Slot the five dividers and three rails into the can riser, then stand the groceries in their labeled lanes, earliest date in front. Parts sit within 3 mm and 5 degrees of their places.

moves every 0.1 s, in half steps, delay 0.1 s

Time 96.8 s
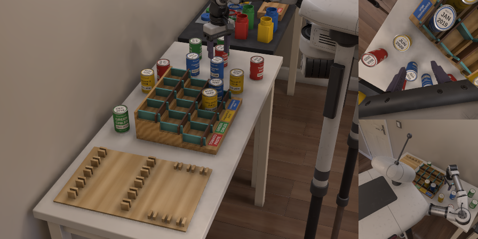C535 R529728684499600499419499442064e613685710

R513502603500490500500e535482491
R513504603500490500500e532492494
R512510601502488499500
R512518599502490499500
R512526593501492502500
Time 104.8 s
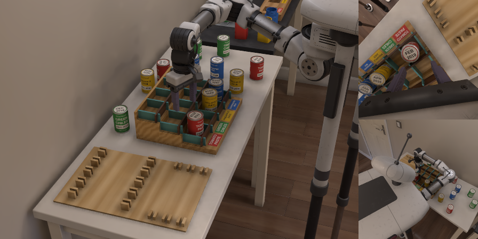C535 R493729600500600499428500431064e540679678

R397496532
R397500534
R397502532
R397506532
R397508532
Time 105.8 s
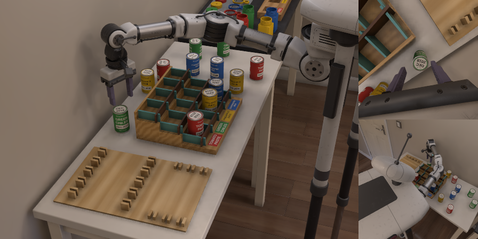C535 R442735617501600499428501431064e523687654

hold
R498504501
hold
hold
R500524500
R500546500
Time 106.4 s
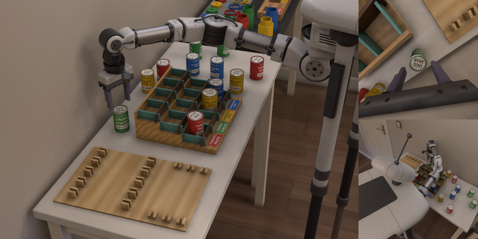C535 R440739618501600500428500431064e522690653

R500552500
R499544498
R502526499
R500508500
hold
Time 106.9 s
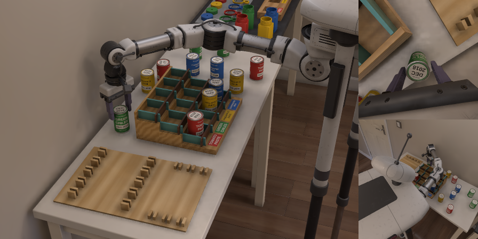C535 R440750618500600500428500431064e522695655

hold
R500500500500500500460
R500500500500500500460
R500500500500500500460
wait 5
R500500500500500500460
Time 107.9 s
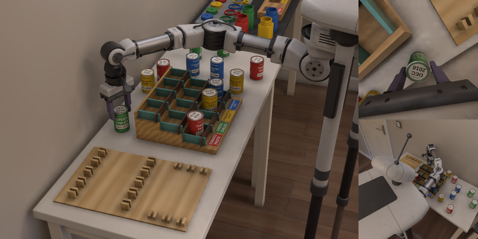C535 R440750618500600500428500431060e522695655

R500500500500500500490
R500494500500500500490
R500468500500500500490
R500438500
R502410499
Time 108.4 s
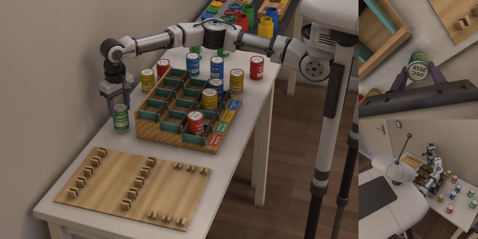C535 R440746618501600500428500431053e522694654

R506396498
R523396499500502500500
R544406498500504500500
R569430498500506500500
R591456495500510500500
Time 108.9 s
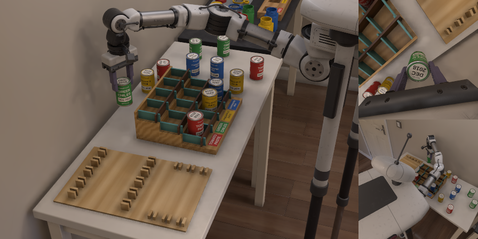C535 R447720617500600500426500432053e525681655

R602480496500512500500
R608492496499512498500
R608498496499512498500
R608502496499512498500
R608506496499512498500
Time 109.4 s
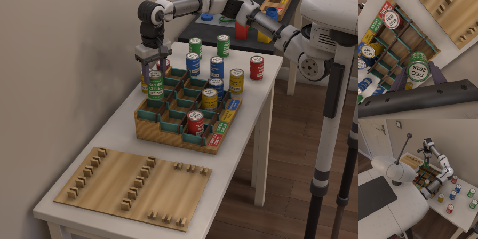C535 R475715616499600500420499440053e539675674

R608510496499514498500
R606518497499512498500
R602530496499510498500
R587550497499510498500
R568564496
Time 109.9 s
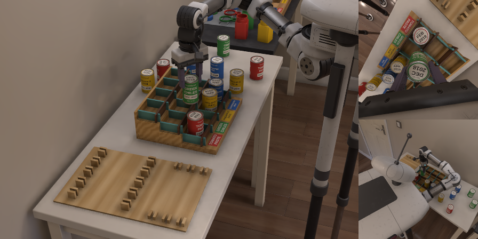C535 R503720615499600500414499449053e552673687

R541562497499504498500
R518550498
R504528501
R500508500
hold
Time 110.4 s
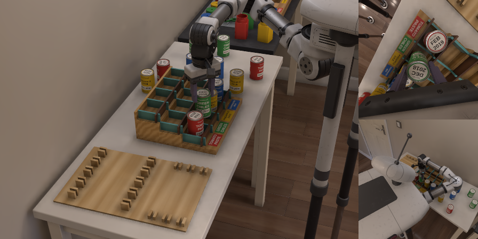C535 R511733614500600500412500452053e555678692

hold
R500514500498500501500
R500530500
R501538502
R500538500
R500530500
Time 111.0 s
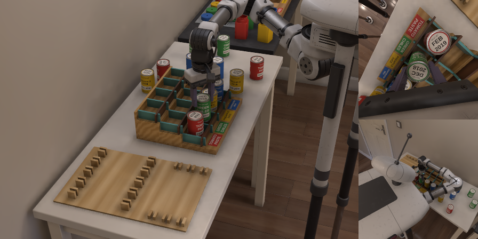C535 R511739614500600499412499452053e555681693

R500522500
R502510499
hold
R500502500
hold
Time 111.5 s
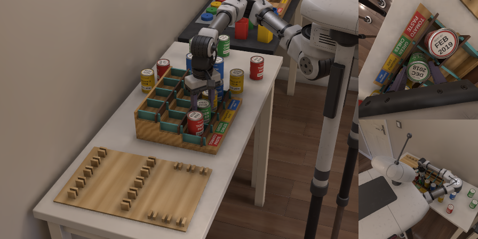C535 R511744614500600499412499452053e554683693

R500502500500500500511
hold
hold
hold
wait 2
R500496500
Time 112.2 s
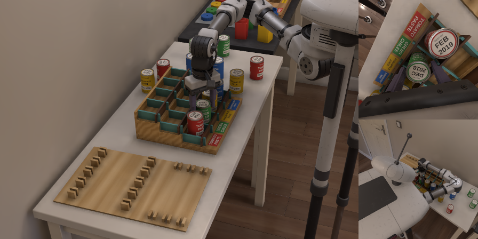C535 R511744614500600499412499452064e554683693

R500470500
R502444506
R507436534500498500500
R512444563500496500500
R518462587500496500500
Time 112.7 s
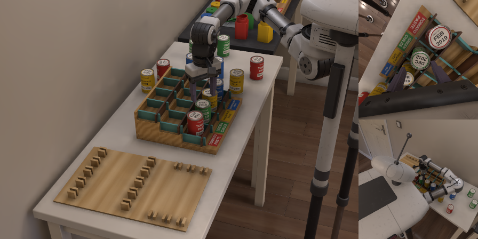C535 R512732619499600499413499451064e558679694

R520478599500494500500
R521486603500494500500
R521490603502494499500
R521494603501494497500
R519496603499494498500e581516524
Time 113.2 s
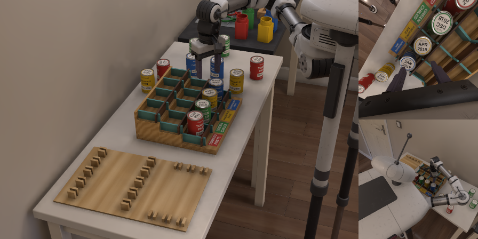C535 R517727646499600499416499446064e581683706

R519498603500494500500e588490513
R522498604502494499500e582486507
R522498604502494499500
R519500603500494500500e564502502
R519500603500494500500e564486496
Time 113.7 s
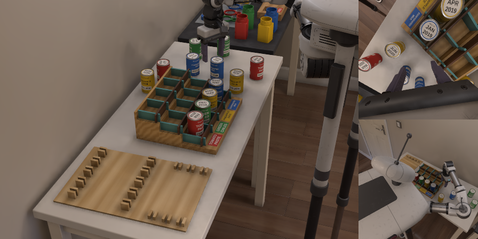C535 R523727675500600499419499441064e603684710

R522500604502494499500e556494496
R520500605502494499500
R519502603502494499500
R521504603502494499500e532496496
R519506603501494502500e527480491
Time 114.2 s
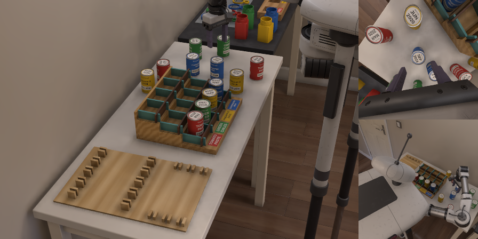C535 R529727703500600499422500437064e616685710

R520506605501494502500
R520508605502494499500
R521512603502496499500
R520516601502496499500
R519524597502496499500
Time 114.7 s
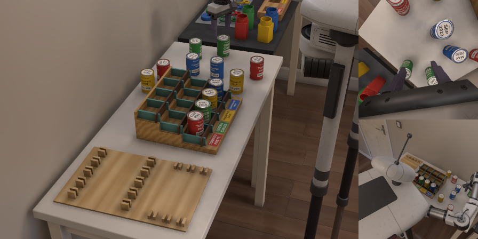C535 R535730732500600499426499433064e621685709

R516530587503496501500
R511536559
R504538530500498500500
R499526511
hold
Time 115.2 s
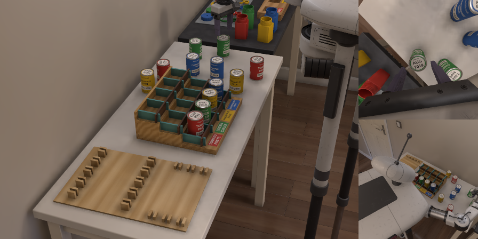C535 R539738748500600499428500431064e619691710

hold
hold
R500522500
R500544500
R500552500
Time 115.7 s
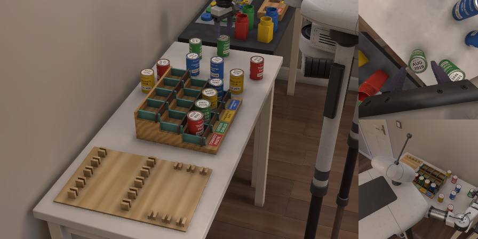C535 R539742749500600500428500431064e619692711

R500544500
R502524499
hold
R500500500
hold
R500500500500500500460
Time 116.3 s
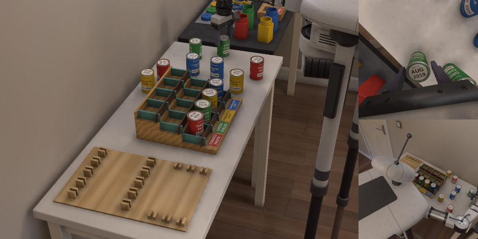C535 R539749749500600500428500431064e620696711

R500500500500500500460
R500500500500500500460
hold
R500500500500500500460
R500500500500500500490
R500494500500500500490
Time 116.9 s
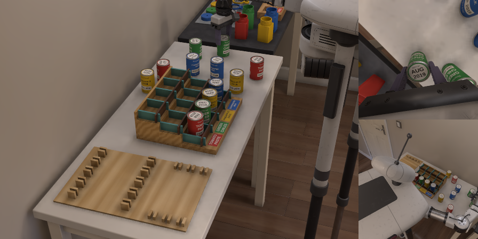C535 R539749749500600500428500431053e620696711

R499468498500500500490
R498436494
R493412479
R484404459
R477412438
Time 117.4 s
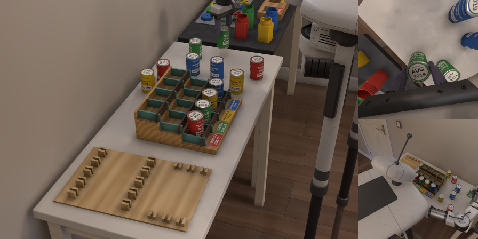C535 R538735745500600500428500431053e619691710

R472426423
R469444411
R467456406
R466466402
R464474398
